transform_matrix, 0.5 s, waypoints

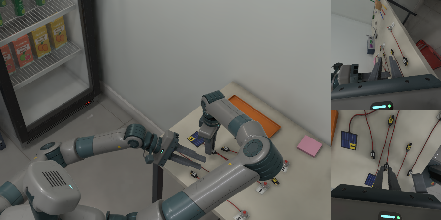R 501 -495 46, -2 -5 -100, -88 48 0, 16. L 415 -452 78, -15 -91 -38, -28 41 -87, 26. Camera -533 -294 1451, 66 -2 -75, 1 -100 3
right matrix: -0.476 -0.879 -0.022 0.501 -0.878 0.476 -0.046 -0.495 0.051 -0.002 -0.999 0.046; gripper: 0.016
left matrix: -0.948 -0.283 -0.150 0.415 0.022 0.409 -0.912 -0.452 0.319 -0.868 -0.381 0.078; gripper: 0.026

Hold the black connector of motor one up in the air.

right matrix: 0.088 -0.996 0.032 0.467 -0.989 -0.084 0.122 -0.506 -0.119 -0.042 -0.992 0.067; gripper: 0.000
left matrix: -0.948 -0.283 -0.149 0.415 0.022 0.410 -0.912 -0.453 0.319 -0.867 -0.382 0.078
